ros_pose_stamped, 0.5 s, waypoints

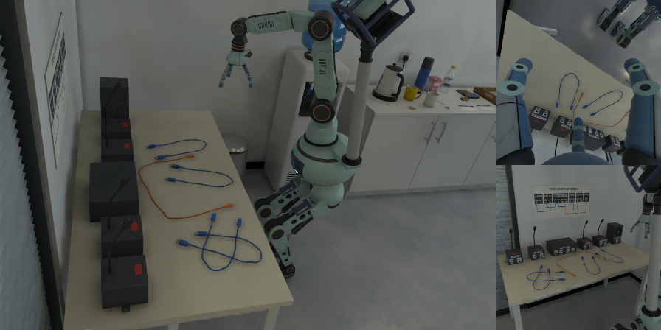R 338 -212 1064, 0 0 -100, 0 100 0, 142, tips 0 -82 147, 71 41 147, -71 41 147. Base. Camera 966 1550 1821, -34 -77 -54, -94 31 14
pose: {position: {x: 0.3383, y: -0.2120, z: 1.0645}, orientation: {x: 0.000, y: -1.000, z: 0.000, w: 0.000}}
gripper: {position: 0.1421}
thumb: {thumb_x: 0.0000, thumb_y: -0.0818, thumb_z: 0.1467}
index: {index_x: 0.0707, index_y: 0.0407, index_z: 0.1468}
middle: {middle_x: -0.0707, middle_y: 0.0407, middle_z: 0.1468}
base: {forward: 0.0000, left: 0.0000, turn_left: 0.000}

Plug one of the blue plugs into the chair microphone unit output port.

base: {forward: 0.0255, left: 0.0106, turn_left: 0.000}
